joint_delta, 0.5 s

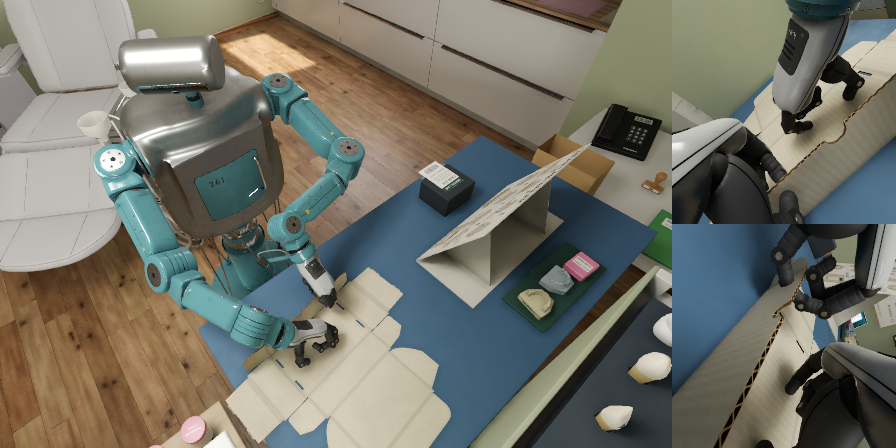R joints 72 8 -33 48 61 -71 -77, 691 -90 10, 38 -3 -92, 6 100 -1, 36, tips 17 13 115, 16 83 116, 6 43 75. L joints 86 7 -81 83 35 -88 79, 598 -9 37, 7 1 -100, -99 -11 -7, 0, tips 17 -34 107, 20 -48 107, 6 -44 66. Torso joints 256. Base. Camera 1004 -225 898, -52 36 -77, 62 78 -6

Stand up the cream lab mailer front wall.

R551513505518503430532503t498498499i500500499m500500500 L484523500575480417579501t502488492i503514487m500499496 B500500500
